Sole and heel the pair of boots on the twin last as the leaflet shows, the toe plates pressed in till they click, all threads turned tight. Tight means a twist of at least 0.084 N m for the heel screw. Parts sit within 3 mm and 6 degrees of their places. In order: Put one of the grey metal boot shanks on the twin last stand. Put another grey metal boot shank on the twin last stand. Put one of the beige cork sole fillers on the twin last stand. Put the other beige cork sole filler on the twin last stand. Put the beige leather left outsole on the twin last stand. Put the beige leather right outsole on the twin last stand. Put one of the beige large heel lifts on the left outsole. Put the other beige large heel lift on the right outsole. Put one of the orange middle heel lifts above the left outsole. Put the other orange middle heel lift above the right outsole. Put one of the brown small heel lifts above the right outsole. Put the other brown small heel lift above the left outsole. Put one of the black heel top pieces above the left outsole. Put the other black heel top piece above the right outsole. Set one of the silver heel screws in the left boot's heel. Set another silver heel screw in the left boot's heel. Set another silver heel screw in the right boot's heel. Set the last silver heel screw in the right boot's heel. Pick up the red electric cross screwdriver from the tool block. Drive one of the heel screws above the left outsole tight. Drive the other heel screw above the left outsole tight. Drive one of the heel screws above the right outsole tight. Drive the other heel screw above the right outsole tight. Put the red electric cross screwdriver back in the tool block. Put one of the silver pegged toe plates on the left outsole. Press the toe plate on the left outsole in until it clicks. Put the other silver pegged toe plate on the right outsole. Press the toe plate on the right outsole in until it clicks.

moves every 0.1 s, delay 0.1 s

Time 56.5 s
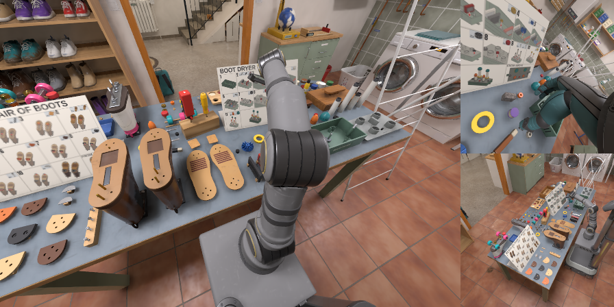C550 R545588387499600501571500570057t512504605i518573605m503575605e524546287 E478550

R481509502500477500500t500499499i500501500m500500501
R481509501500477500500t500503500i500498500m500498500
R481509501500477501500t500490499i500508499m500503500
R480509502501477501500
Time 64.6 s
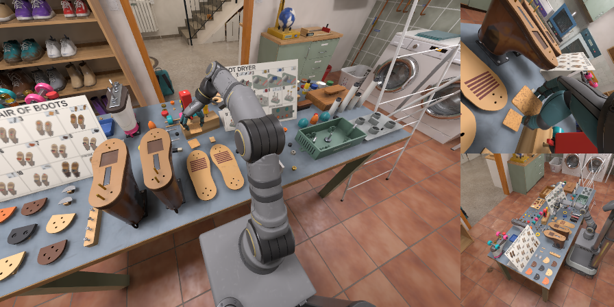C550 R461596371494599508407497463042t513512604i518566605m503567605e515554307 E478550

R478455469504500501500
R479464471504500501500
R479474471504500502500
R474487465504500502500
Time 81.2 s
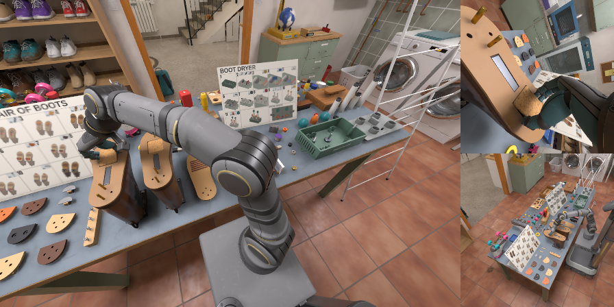C550 R406588326487594531406499465042t512512604i518566605m503566605e506549288 E478550

Rt501509499i500494499m500497499
Rt500503500i500498500m500499500
Rt500499500i500501500m500501500
Rt500499500i500502500m500501500
Rt500498500i500502500m500502500
Rt500498500i500503500m500503500
Rt500495500i500506500m500506500
Rt501494500i501510500m500507500
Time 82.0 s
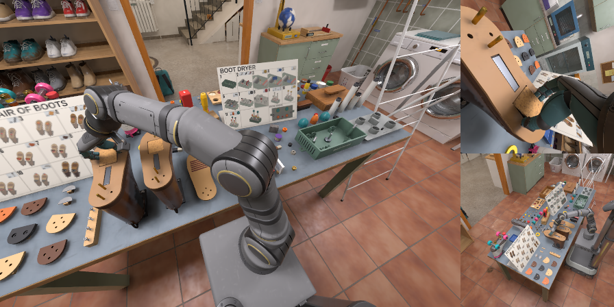C550 R407588326487594531406499465047t512509604i517568605m503569605e506549288 E478550

Ri501510500
Ri501508500
Ri501505500m501501500
hold
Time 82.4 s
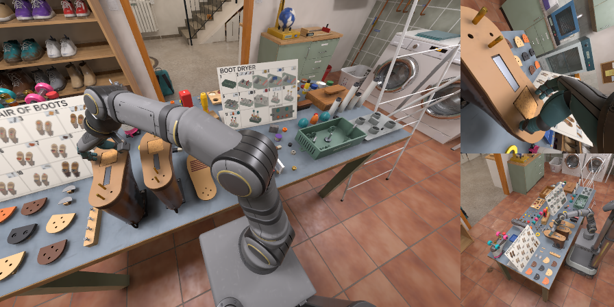C550 R406588326487594531406499465061t513504604i518578605m503575605e506549288 E478550

R500499501499500500500i501501500
R500497501496500498500i501499500
R500494502492499496500i500498500
R500491503487499494500i499497500
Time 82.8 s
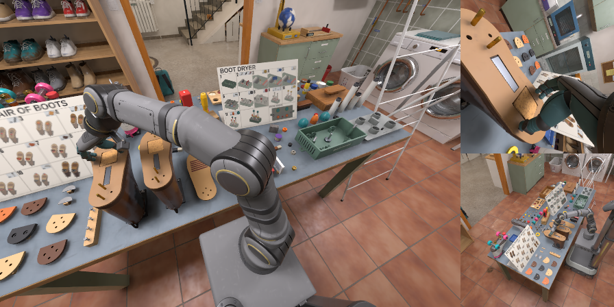C550 R406587326489596527406499465061t513503604i519578605m504575605e504550290 E478550

R500489503483499493500i499497500
R500489503482499492500
R500488503484499493500
R500487503488499495500i500499500
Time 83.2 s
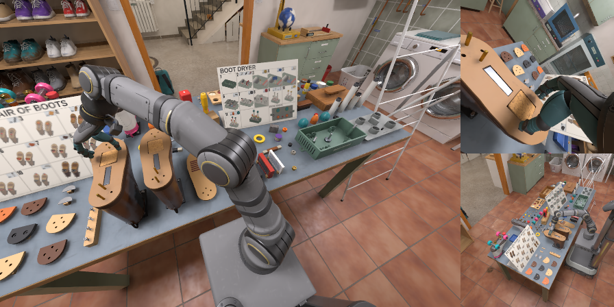C550 R406583326498600507407500463060t513503604i518576605m504575605e496556297 E478550

R500487502492500497500
R501490501
hold
hold
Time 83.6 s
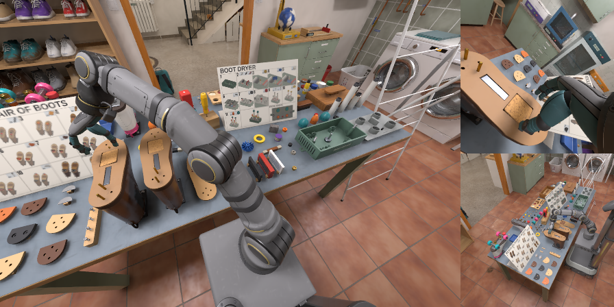C550 R406580326500600500407500463059t513503604i518575605m504575605e492559300 E478550

hold
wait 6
R501507499499500503500
R501514497497500506500e516486491
R501519497498500506500
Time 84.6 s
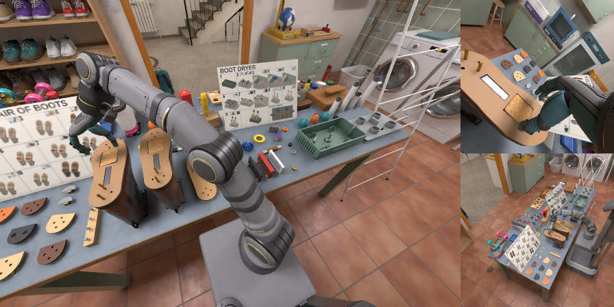C550 R406582326497600499407497463059t513503604i518575605m504575605e495557299 E478550

R501517498499500504500
R501513499
R501507500
R499503500
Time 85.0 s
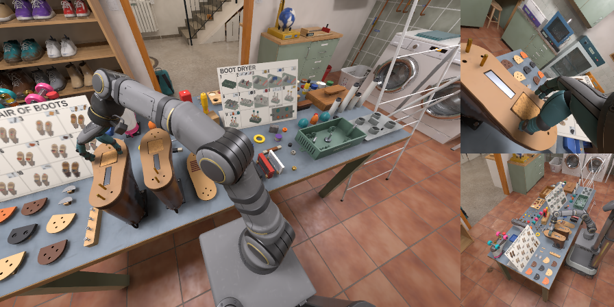C550 R406588325494600498407494463059t513503604i518575605m504575605e498555297 E478550

R497501499
R495500498
R495500498
R496500499t500501500
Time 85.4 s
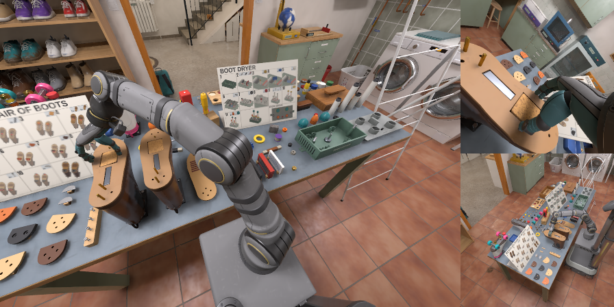C550 R405588324494600498407494463060t513503604i518575605m504575605e497556297 E478550

R498499500
R500496500
R501492501
R503487503500500498500
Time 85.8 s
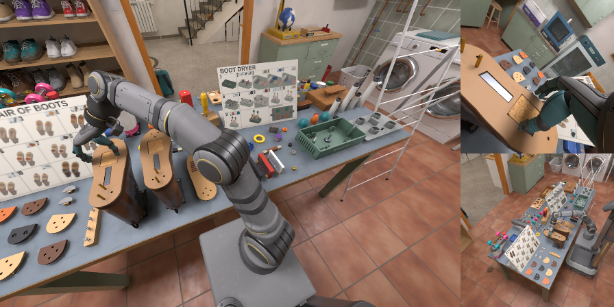C550 R404587324494600498407494463059t513503604i518575605m504575605e496556298 E478550

R505485505501500497500
R506484506502500495500
R507484506502500495500
R505489504
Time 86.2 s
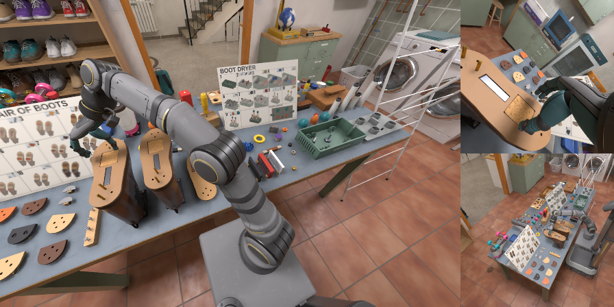C550 R406581326499600500407499463059t513503604i518575605m504575605e493558299 E478550

hold
hold
hold
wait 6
R516499503500499500500t500495500i500505500m500505500
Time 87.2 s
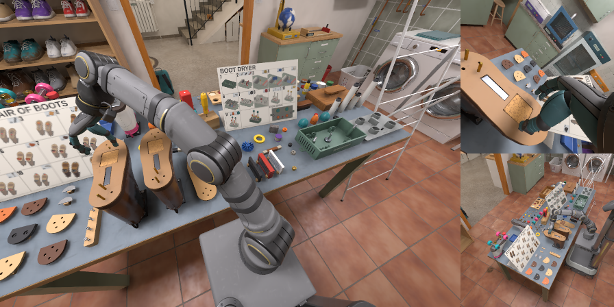C550 R406580326500600500407500463059t513503604i518575605m504575605e492559299 E478550

R532499507t500489500i500511500m500511500
R551499510500498500500t500487499i500511500m500513500
R560500512500498500500i500509499
R565500512500498500500
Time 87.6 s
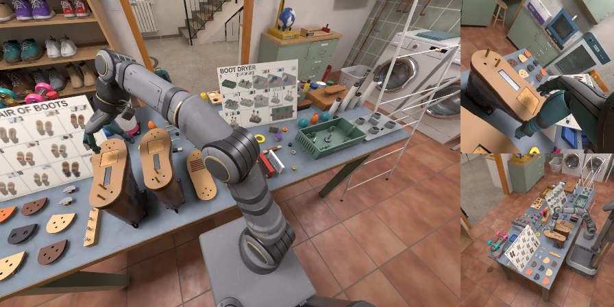C550 R421580329500600500408500462081t513491604i518587605m504588606e504551295 E478550

R567500513500498500500
R567500513500498500500m500501500
R567500513500497499500t500499500
R566500513
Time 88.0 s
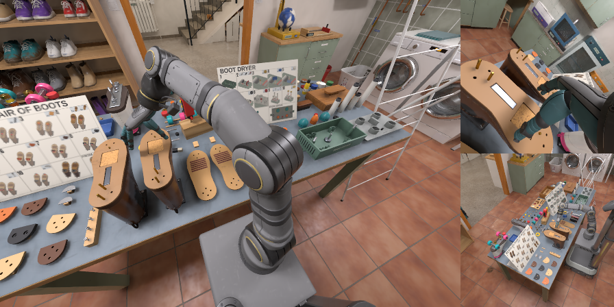C550 R445581333499600501409500459081t513490603i518589604m504589606e516546287 E478550

R565501513500497499500
R556504512
R547509510
R540522508499498499500
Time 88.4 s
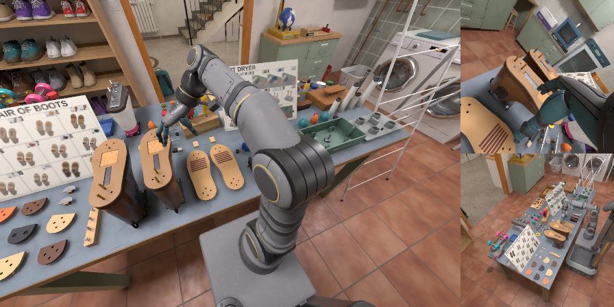C550 R465582337499600501410500457081t513489603i518589604m504589606e522545281 E478550

R539535508
R539545508
R540549509500499499500
R541551508500498499500
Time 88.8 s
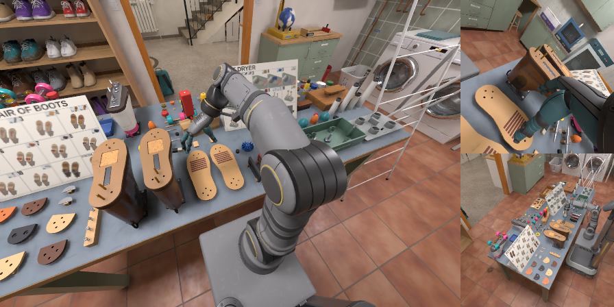C550 R479596340500600500410500456081t513489603i518589604m504589606e524545280 E478550

R541552508
R540551508
R538547508500499500500
R531538506
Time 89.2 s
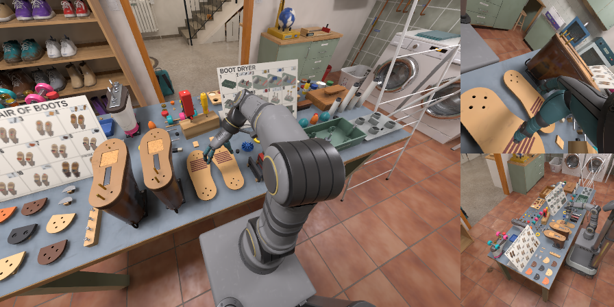C550 R494615342500600500411500454081t513489603i518589604m504589606e524545283 E478550

R523527505501499500500
R512515503
R505506502
hold
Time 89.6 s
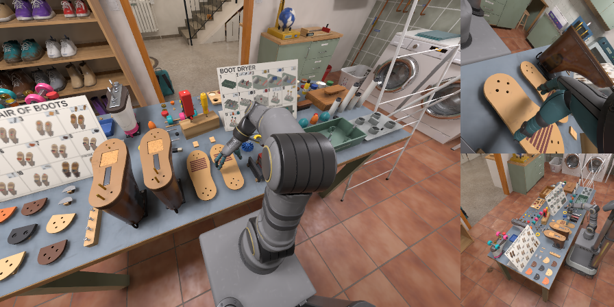C550 R500622343500600501412500453081t513489603i518589604m504589606e524546286 E478550

R500500500
hold
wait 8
R499513500499500500500
R499526500
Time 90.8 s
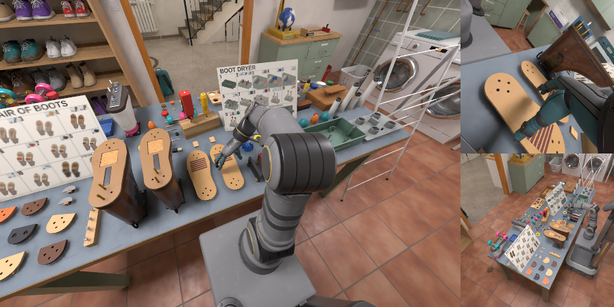C550 R499623343500600501412500453081t513489603i518589604m504589606e524546287 E478550

R499531500
R500525501
R501514500
hold
